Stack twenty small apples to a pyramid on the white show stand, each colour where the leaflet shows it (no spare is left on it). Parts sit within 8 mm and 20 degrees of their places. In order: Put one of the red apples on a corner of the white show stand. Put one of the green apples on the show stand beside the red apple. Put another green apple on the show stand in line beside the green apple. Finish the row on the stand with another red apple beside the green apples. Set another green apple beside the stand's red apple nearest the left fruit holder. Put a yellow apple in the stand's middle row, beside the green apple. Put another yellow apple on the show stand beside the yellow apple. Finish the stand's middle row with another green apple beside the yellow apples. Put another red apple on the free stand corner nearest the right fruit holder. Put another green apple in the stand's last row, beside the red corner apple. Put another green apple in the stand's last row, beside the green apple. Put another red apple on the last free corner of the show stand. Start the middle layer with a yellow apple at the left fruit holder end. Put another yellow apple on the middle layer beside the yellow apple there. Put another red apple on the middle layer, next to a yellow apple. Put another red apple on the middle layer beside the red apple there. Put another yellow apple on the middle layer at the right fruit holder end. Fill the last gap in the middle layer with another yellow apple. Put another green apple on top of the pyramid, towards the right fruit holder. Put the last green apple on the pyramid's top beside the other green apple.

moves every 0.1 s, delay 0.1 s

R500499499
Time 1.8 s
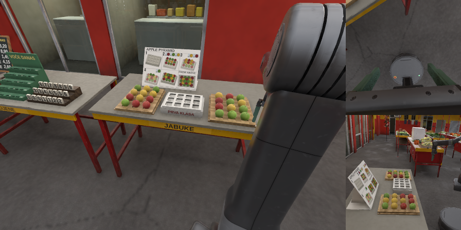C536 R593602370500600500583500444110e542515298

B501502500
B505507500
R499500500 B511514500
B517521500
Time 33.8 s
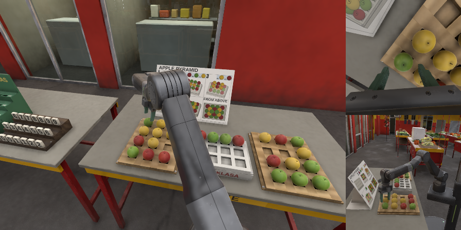C536 R465644440483598503554512416067e496555353

R495527500500499497500
R497521499500499497500
R499514499
R500508499
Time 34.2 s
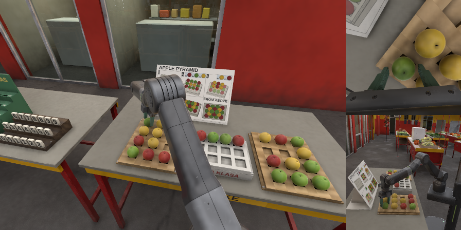C537 R463655440487599503555509417067e493560356

R500503499
hold
hold
R500498499500500500485
hold
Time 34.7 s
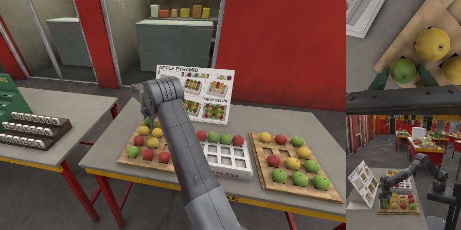C536 R463656440487599503555509417067e493561356

hold
hold
hold
R501499498
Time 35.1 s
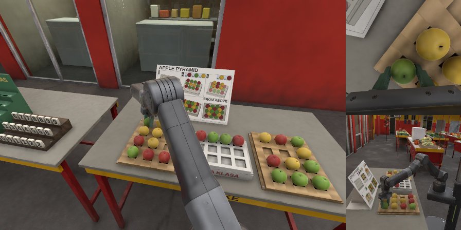C537 R463656440487599502555509417055e493561356

R502493498500500500497
R503482498500500500497
R507470495500500500497
R514462489500500499497
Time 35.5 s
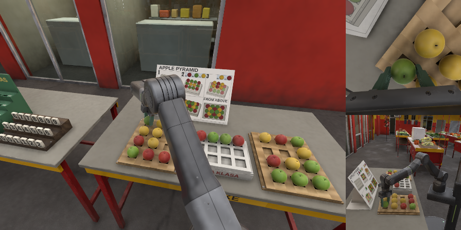C537 R464649439487599502555509417055e494557354

R523463482
R531469475500500498497
R536477471499500498497
R538482469499500498497
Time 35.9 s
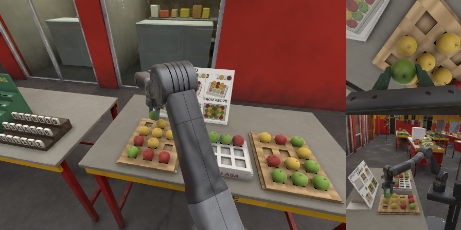C536 R477636430489599502555508417055e502543344

R539487469499500498497
R539490468499500497497
R540492468500500497497
R540494467500500497497
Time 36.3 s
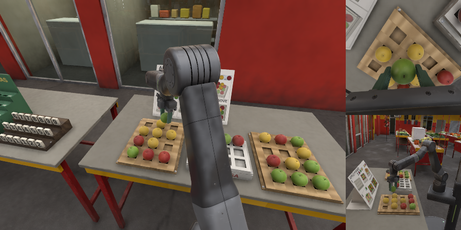C536 R494631416492600502555506417055e511531333

R541496467499500497500
R540497467499500497497
R540498468499500497497
R541499467499500497497
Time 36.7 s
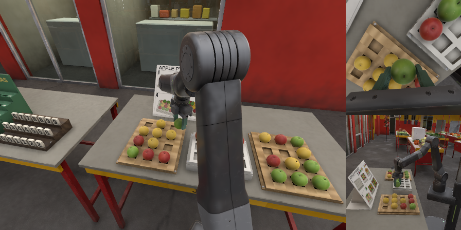C536 R512630402496600501555503417055e519524322

R539501468500500498497
R537503469500500498497
R532505474
R524507481499500499500
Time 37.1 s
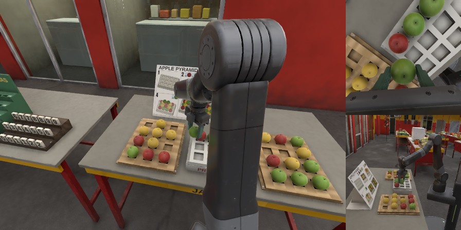C536 R528632389499600501555502417055e525520313

R515506488
R506503494
R501500498
hold
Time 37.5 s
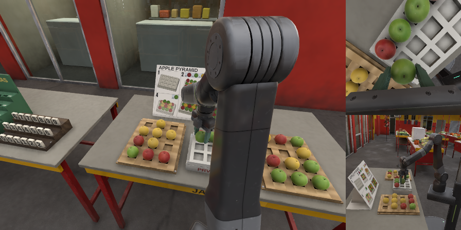C536 R532634386499600500555500417055e526519312

hold
hold
R500511499500500500497
R500523499500501499497
R500525500
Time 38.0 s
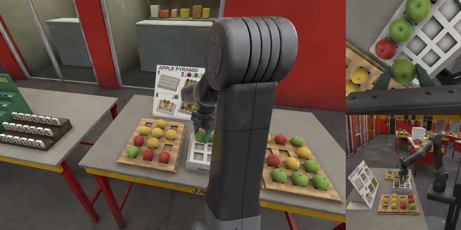C536 R532638386500600500555500417055e526521316

R500521499
R501514499
R501508499501500500512
hold
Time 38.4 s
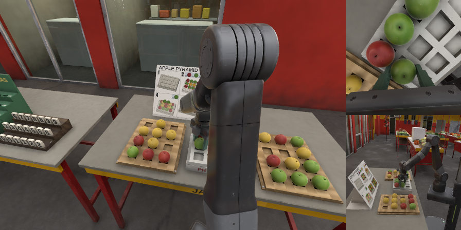C536 R532646387500600500555500416055e525523320

hold
hold
R500498499
R500487499
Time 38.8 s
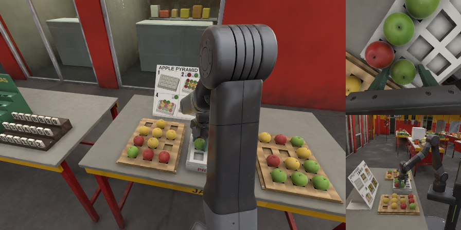C536 R532646386500600501555500416067e525523320

R498474500
R492464505501500501500
R484462512502500502500
R472474520504500503500
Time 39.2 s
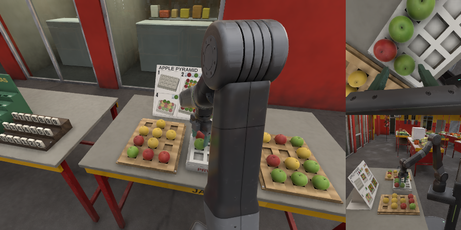C536 R529634389499600502555502416067e525519313

R463491528505500504500
R459506531505500504500
R460515531506500504500
R463520528506500505500
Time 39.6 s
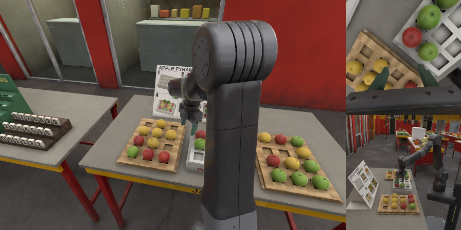C536 R513632401494599509554510417067e519523320

R467522525505500504500
R475521519504500503500
R484518512
R493511505
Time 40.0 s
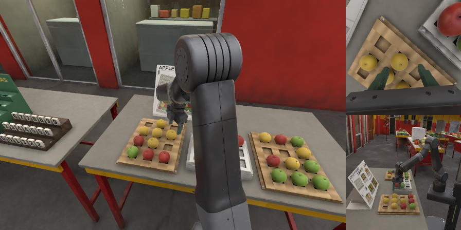C536 R500641411490598515554518418067e514529329

R498503501501500501500
hold
R501499499
hold
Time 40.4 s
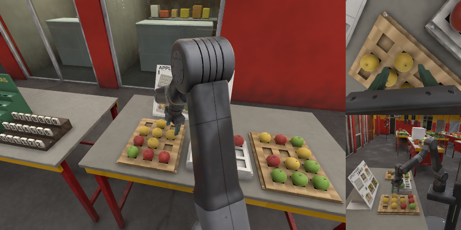C536 R499643412489598516553519418067e513529330

hold
R499511500
R498523502500499500500
R497525503
R497520502
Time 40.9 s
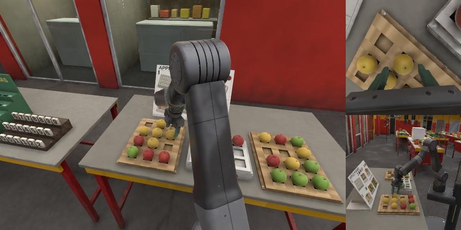C536 R498650413489598515554519418067e511533334

R499513501
R500508500
hold
R500500499
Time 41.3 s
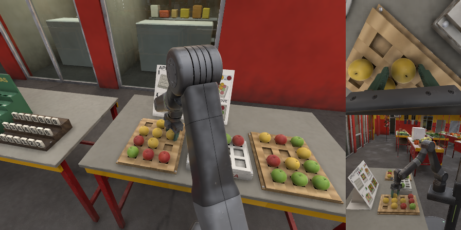C536 R497656414489598515554519418067e510535337

R500499499500500500485
hold
hold
hold
hold
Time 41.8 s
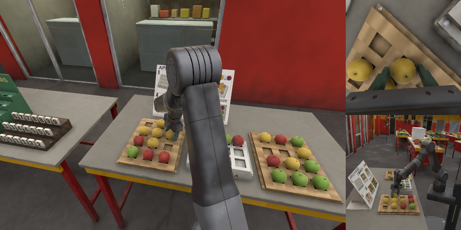C536 R497656414489598515554519418056e510535337

hold
R501497499500500500497
R501488498500500500497
R503476496500500500497
R508465493500500500497
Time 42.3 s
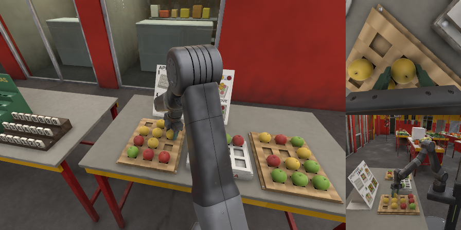C536 R497652413489598515554519418055e511532334

R515460489499500499500
R523463484498500498500
R530469481497500498500
R535475478496500498500
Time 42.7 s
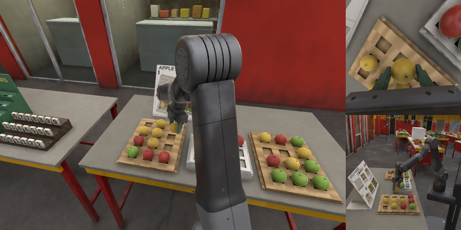C536 R505636408490599513555516418055e518525323

R538480476496500497497
R540486475496500497497
R541490475496500497497
R542494475496500496497
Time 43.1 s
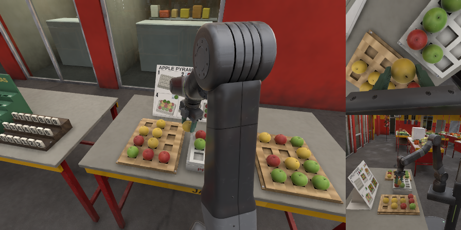C536 R522629398494600507555510417055e525520314

R542497474496500496497
R541502475496500497497
R538507477497500498497
R528512483498500498500
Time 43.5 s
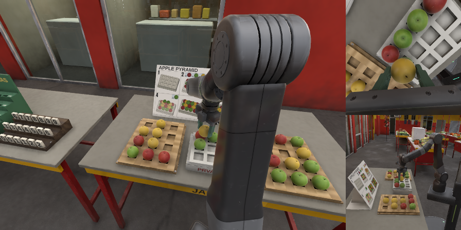C536 R540629387498600502555502417055e530518310

R517514490
R507509495499500499500
R502503498
hold
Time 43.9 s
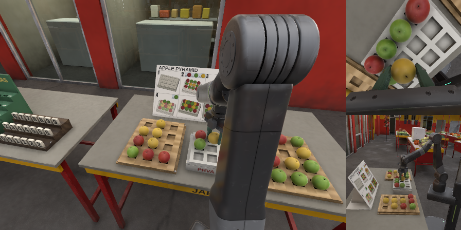C536 R547633383500600500555500417055e531519311

R500499499
R500501499500500500497
R500511499500500500497
R499522499
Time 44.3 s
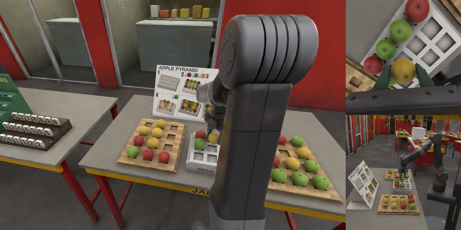C536 R547634384500600500555500417055e531519313

R499524499
R500520499
R500513499
R500508499501501500512
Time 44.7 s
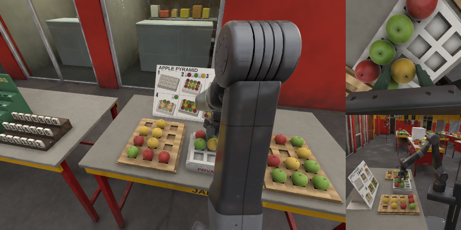C536 R546644383500600500555500417055e531522319

hold
hold
hold
hold
